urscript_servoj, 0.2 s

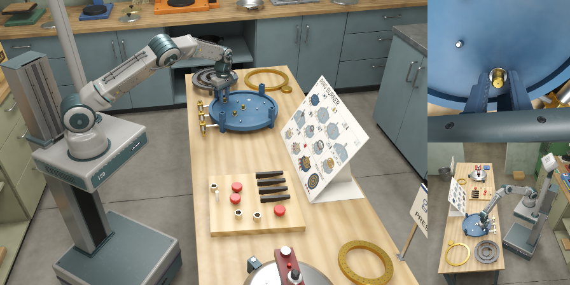R joints -51 61 30 64 -30 63 103, 331 603 60, 0 0 -100, -36 -93 0, 25. Torso joints 556. Base. Camera 1044 -694 922, -41 68 -60, 87 49 -5
servoj([-0.8890, 1.0590, 0.5321, 1.1093, -0.5209, 1.0957, 1.7899])
rq_move(197)
set_torso([0.556])
set_base([0.000, 0.000, 0.0000])

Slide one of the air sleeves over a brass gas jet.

servoj([-0.8683, 1.0143, 0.5674, 1.1083, -0.5242, 1.1503, 1.7840])
